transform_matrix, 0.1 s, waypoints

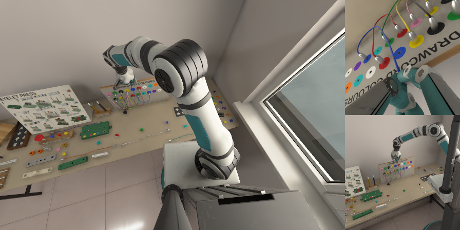R 579 418 272, 30 6 -95, 94 18 30, 29, tips 0 28 100, 2 -1 142, 12 16 148, -12 14 147, -9 0 145. Base. Camera 7 183 837, 48 -4 -88, -8 -100 0
matrix: -0.184 0.937 0.295 0.579 0.983 0.176 0.055 0.418 0.000 0.300 -0.954 0.272; gripper: 0.029; thumb: 0.000 0.028 0.100; index: 0.002 -0.001 0.142; middle: 0.012 0.016 0.148; ring: -0.012 0.014 0.147; little: -0.009 0.000 0.145
base: 0.000 0.000 0.000

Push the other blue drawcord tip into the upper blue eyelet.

matrix: -0.184 0.939 0.291 0.578 0.983 0.178 0.049 0.417 -0.006 0.295 -0.955 0.270; gripper: 0.012; thumb: 0.000 0.028 0.101; index: -0.011 0.002 0.132; middle: 0.008 0.014 0.144; ring: -0.006 0.014 0.143; little: 0.002 0.001 0.139
